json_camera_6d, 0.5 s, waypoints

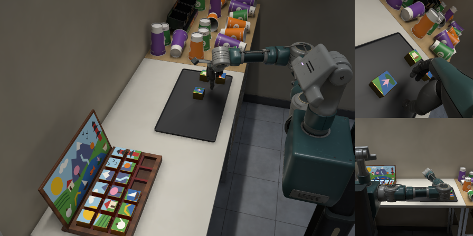R 153 -162 1632, 0 75 66, -4 -66 75, 50, tips 15 14 124, 24 79 125, 6 79 125, -10 40 66, -22 39 59. Base. Camera 1032, 0 -75 -66
{"arm": {"position": [0.153, -0.162, 1.632], "rotation": [-0.999, 0.023, -0.028, -0.036, -0.662, 0.749], "gripper": 0.050, "thumb": [0.015, 0.014, 0.124], "index": [0.024, 0.079, 0.125], "middle": [0.006, 0.079, 0.125], "ring": [-0.010, 0.040, 0.066], "little": [-0.022, 0.039, 0.059]}, "base": [0.000, 0.000, 0.000]}

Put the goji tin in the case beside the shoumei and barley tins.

{"arm": {"position": [0.213, -0.228, 1.728], "rotation": [-0.977, -0.139, 0.164, 0.215, -0.641, 0.736], "gripper": 0.050, "thumb": [0.015, 0.013, 0.124], "index": [0.024, 0.081, 0.125], "middle": [0.006, 0.081, 0.125], "ring": [-0.010, 0.040, 0.066], "little": [-0.021, 0.039, 0.059]}, "base": [0.000, 0.000, 0.000]}
